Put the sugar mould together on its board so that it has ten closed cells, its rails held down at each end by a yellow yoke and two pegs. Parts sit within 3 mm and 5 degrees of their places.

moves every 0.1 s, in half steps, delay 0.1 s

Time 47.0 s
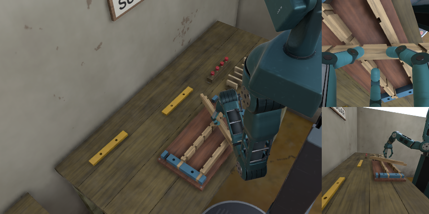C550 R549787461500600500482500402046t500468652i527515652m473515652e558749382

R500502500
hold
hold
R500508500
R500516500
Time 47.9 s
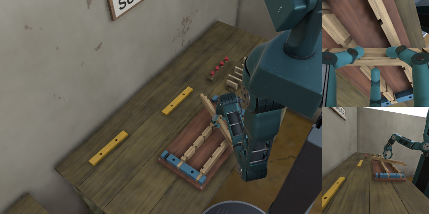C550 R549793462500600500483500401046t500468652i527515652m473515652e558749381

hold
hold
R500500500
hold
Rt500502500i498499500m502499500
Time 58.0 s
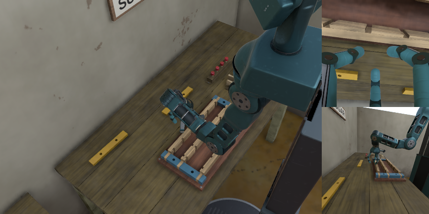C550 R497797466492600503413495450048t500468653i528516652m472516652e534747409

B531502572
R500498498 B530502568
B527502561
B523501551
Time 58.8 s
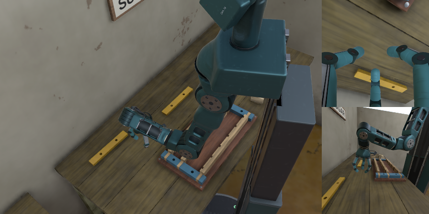C550 R456797449492600501433495426048t500468653i528516652m472516652e508747406

hold
hold
hold
hold
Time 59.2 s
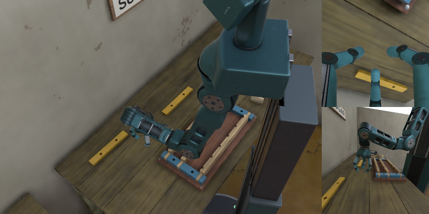C550 R457797449491600501433495426048t500468653i528516652m472516652e508747406

R494502499500496500500t500496500i503502500m497502500 B500500500
R490502500500490500500t500493500i505503500m495503500
R482502499500480498500
R474504499500472498500
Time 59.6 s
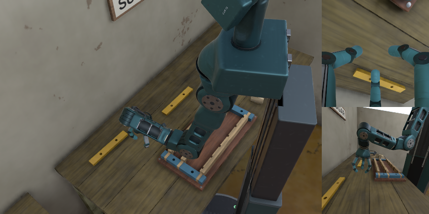C550 R455797449492600500437495423056t500463653i531518652m469518653e508747406

R465506499500468498500
R462506499500466498500
R462506499500464498500
R464506497500462498500
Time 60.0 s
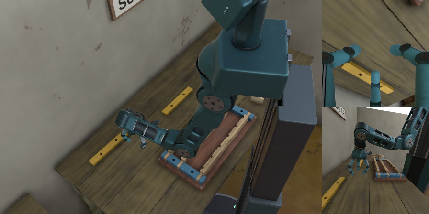C550 R448799449494600499457496410060t500462653i533519652m467519653e504746406

R464506497500462500500
R464506499500464500500
R464508499500464498500
R462506499502464498500
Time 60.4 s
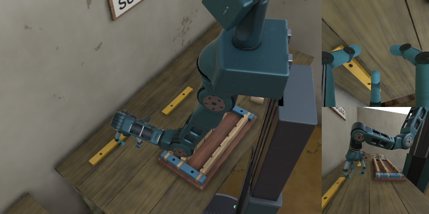C550 R440800448496600497483497401060t500462653i533519652m467519653e501745407

R462506499502464500500
R464506497502464500500
R464506499502464500500
R462506499500464500500
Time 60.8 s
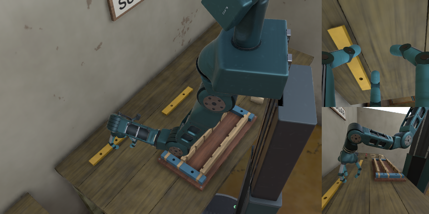C550 R432801448497600498511498401060t500462653i533519652m467519653e498744407

R464506497500462498500
R464506497502462498500
R462508499502464500500
R462508499502464500500
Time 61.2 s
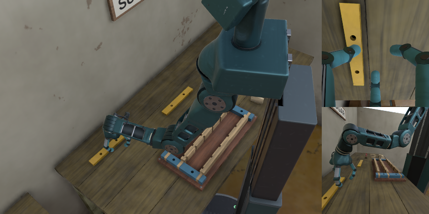C550 R424803447499600498538499407060t500462653i533519652m467519653e494742409

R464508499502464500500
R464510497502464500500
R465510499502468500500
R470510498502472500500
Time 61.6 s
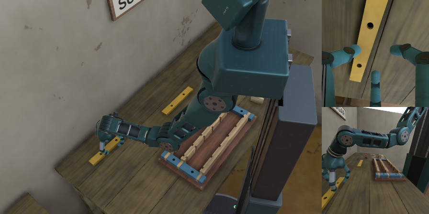C550 R416805447500600500561500421060t500462653i533519652m467519653e489740410

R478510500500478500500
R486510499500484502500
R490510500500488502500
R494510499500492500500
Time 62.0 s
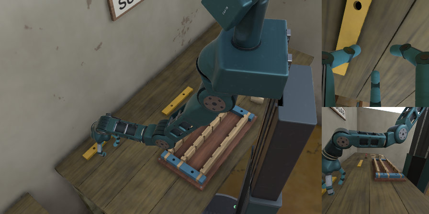C550 R412807447500600500572500431060t500462653i533519652m467519653e485738412

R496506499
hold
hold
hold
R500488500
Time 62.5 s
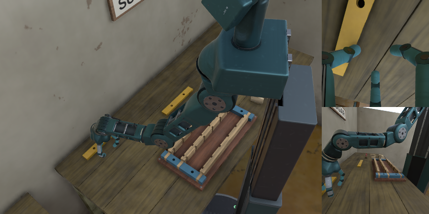C550 R411808447500600500574500433060t500462653i533519652m467519653e485737412

R500474500
R500460500
R502452500
R502458500
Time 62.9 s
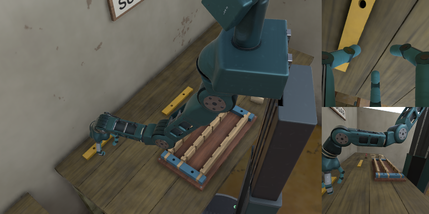C550 R411803447500600500574500433060t500462653i533519652m467519653e485738412

R500474500
R498488500
hold
hold
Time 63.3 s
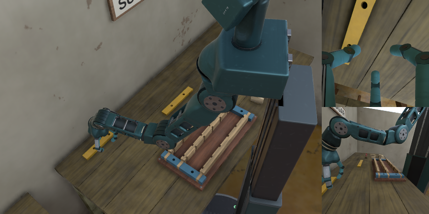C550 R411797447500600500574500432060t500462653i533519652m467519653e486738411

R500500500
hold
B493500500
B482500500
B468500500
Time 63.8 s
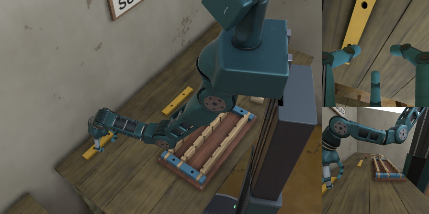C550 R411797447500600500574500432060t500462653i533519652m467519653e487738411

B457500500
B447500500
R509494498 B440500500
B436500500
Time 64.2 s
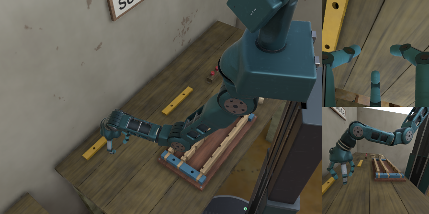C550 R428797443500600500574500432060t500462653i533519652m467519653e503738407

B436500500
B438500499
B443500499
B450500499
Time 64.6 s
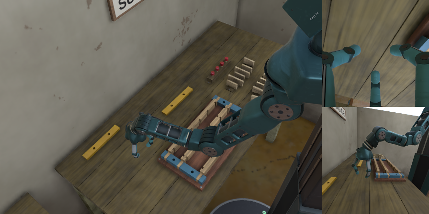C550 R455797436500600500574500432060t500462653i533519652m467519653e530738401

B460500499
B471500499
B485500500
B499500500
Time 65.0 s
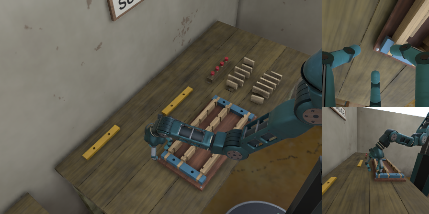C550 R474796432499600500573501432060t500462653i533519652m467519653e548738397

B512500498
B524500495
B536500491
B547499489
